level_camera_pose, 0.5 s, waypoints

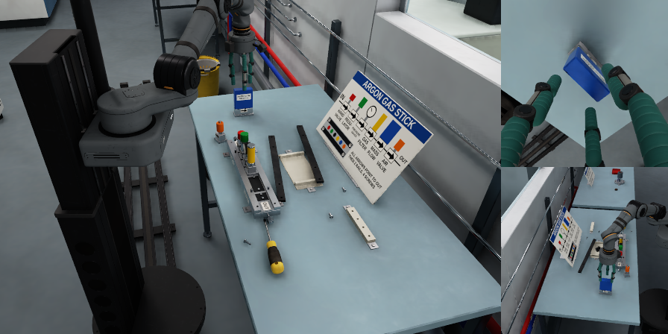R -32 708 1532, 0 100 1, 20 0 -98, 62. Base. Camera 846, 0 59 81, 100 0 0
R492677633500600501520500402062 B500500500

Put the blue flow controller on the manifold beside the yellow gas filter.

R492689633500600501521501402062
